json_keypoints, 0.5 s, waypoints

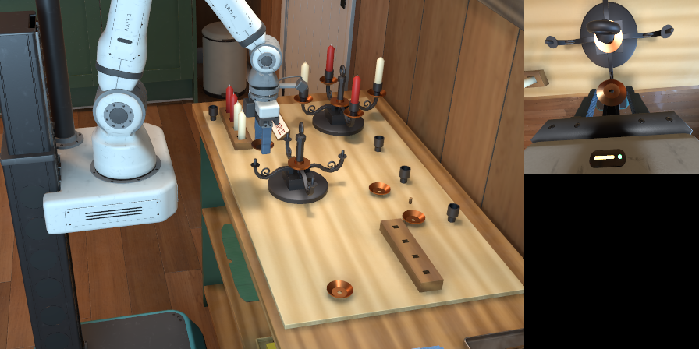R 380 -48 152, 0 1 -100, 0 -100 -1, 54. Base. Camera -6 -1535 998, 22 83 -52, 97 -24 3
{"arm": {"points": [380.5, -48.9, 272.4, 380.2, -11.2, 152.6, 380.6, -84.9, 152.1]}, "base": [0.0, 0.0, 0.000]}

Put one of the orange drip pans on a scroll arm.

{"arm": {"points": [375.8, -47.6, 264.8, 375.1, -14.6, 144.7, 375.3, -80.8, 144.8]}}
